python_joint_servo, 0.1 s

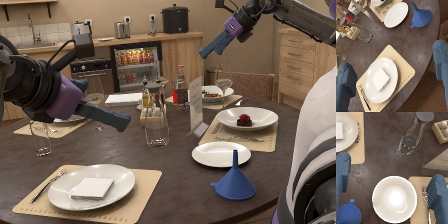R joints 74 95 -40 118 -91 75 28, 447 -470 378, 74 3 -67, -2 -100 -6, 100. L joints 63 28 -29 109 -78 82 -45, 440 49 369, -1 -89 -46, -89 21 -39, 100. Torso joints 154. Camera 82 443 519, 48 -82 -31, -87 -48 -6
right.servo_j([1.289, 1.662, -0.705, 2.057, -1.588, 1.302, 0.493])
right.gripper.move(0.100)
left.servo_j([1.100, 0.485, -0.503, 1.896, -1.367, 1.438, -0.787])
left.gripper.move(0.100)
torso.move(0.154)

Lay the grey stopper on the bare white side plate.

right.servo_j([1.260, 1.481, -0.693, 1.923, -1.758, 1.407, 0.539])
left.servo_j([1.099, 0.484, -0.503, 1.896, -1.366, 1.438, -0.788])
